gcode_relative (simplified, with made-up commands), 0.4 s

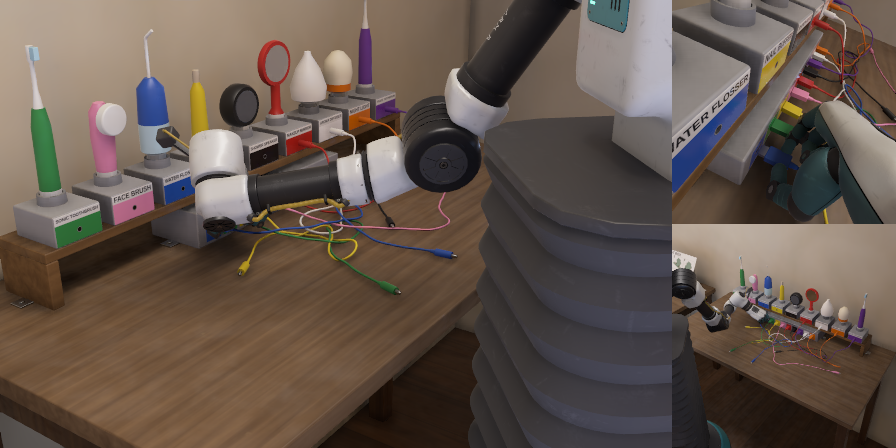R 442 -528 26, 26 -28 -93, -58 -81 8, 5, tips 19 31 108, 18 58 110, 7 46 62, -10 43 55, -22 42 51. Base. Camera 370 706 533, -8 -92 -38, -100 9 -1

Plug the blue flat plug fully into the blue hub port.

G91 G1 X3.6 Y-3.7 Z0.7 A0.0 B0.2 C0.0 S0.0
M100 (thumb) -0.8 2.8 -1.4
M100 (index) -0.5 -2.3 -2.2
